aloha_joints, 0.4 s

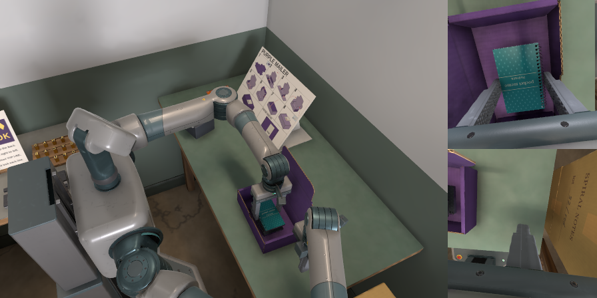R joints 105 61 -96 121 -80 93 -117, 498 -325 144, 0 0 -100, -6 -100 0, 0. L joints 90 8 -91 100 90 -90 -2, 525 -72 60, 0 1 -100, -100 6 0, 79. Torso joints 608. Base. Camera 118 -611 1118, 27 62 -74, 91 -41 -1
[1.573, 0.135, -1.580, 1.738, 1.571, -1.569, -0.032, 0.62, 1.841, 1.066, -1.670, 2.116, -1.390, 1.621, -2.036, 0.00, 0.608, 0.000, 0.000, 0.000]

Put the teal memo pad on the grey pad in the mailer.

[1.539, 0.142, -1.609, 1.746, 1.529, -1.531, -0.029, 0.72, 1.845, 1.065, -1.668, 2.115, -1.386, 1.624, -2.036, 0.00, 0.606, 0.000, 0.000, 0.000]
